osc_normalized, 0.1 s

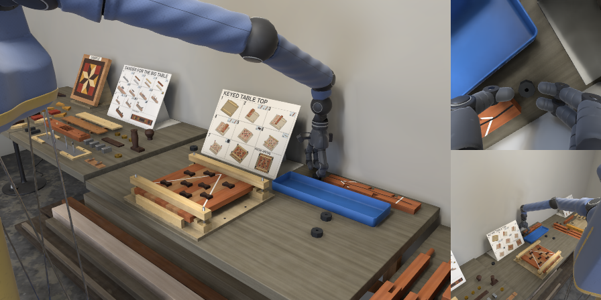R 736 -829 31, 0 1 -100, 91 42 0, 39, tips 0 -32 159, 15 30 160, -15 30 160. Base. Camera -776 -992 724, 88 31 -37, 32 -95 -2

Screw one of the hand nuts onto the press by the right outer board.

[0.003, 0.000, -0.006, 0.002, -0.001, -0.082, 0.48, 0.000, 0.000, 0.000, 0.000, 0.000, 0.000, 0.000, 0.000, 0.000, 0.000, 0.000, 0.000]
